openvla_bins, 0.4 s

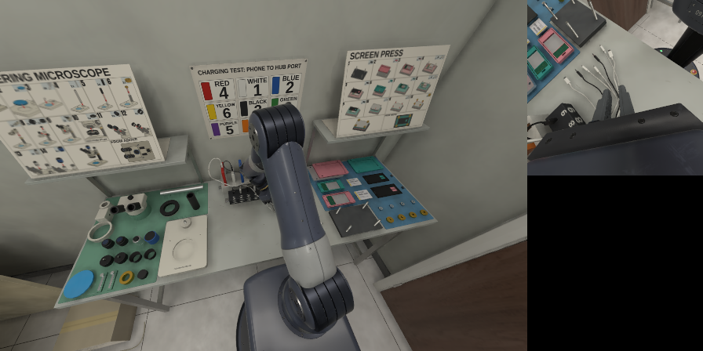R 84 126 771, 60 68 41, -34 69 -64, 16. Base. Head -12 48. Camera 762, 0 -67 -74

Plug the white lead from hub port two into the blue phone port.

185 172 146 107 177 90 36 128 128 128 128 128
